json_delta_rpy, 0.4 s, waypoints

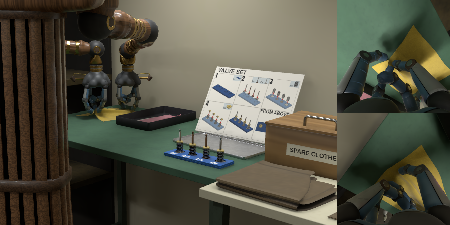R 892 -191 867, 0 0 -100, -82 57 0, 0, tips 0 35 115, 32 0 179, 0 -7 139, -32 0 179. L 730 -74 884, 0 0 -100, 57 82 0, 0, tips 0 8 178, 37 0 178, 0 -11 179, 26 0 114. Base. Camera -1744 -708 1377, 97 11 -20, 12 -99 0

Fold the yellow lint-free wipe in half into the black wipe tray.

{"right": {"position": {"x": 0.4, "y": 0.4, "z": 0.3}, "rotation": {"roll": -0.1, "pitch": -0.3, "yaw": 0.0}, "thumb": {"thumb_x": 0.0, "thumb_y": -1.2, "thumb_z": 6.8}, "index": {"index_x": 0.1, "index_y": 0.0, "index_z": 0.0}, "middle": {"middle_x": 0.1, "middle_y": -6.1, "middle_z": -9.3}, "ring": {"ring_x": -0.3, "ring_y": 0.0, "ring_z": -0.1}}, "left": {"position": {"x": 1.2, "y": -1.7, "z": 15.1}, "rotation": {"roll": 0.4, "pitch": -0.2, "yaw": 0.0}, "thumb": {"thumb_x": 0.0, "thumb_y": -3.1, "thumb_z": -1.7}, "index": {"index_x": 0.7, "index_y": 0.4, "index_z": 0.1}, "middle": {"middle_x": 0.0, "middle_y": 6.3, "middle_z": -3.8}, "ring": {"ring_x": -0.3, "ring_y": 0.0, "ring_z": 0.1}}, "base": {"forward": -0.1, "left": -0.1, "turn_left": 0.0}}
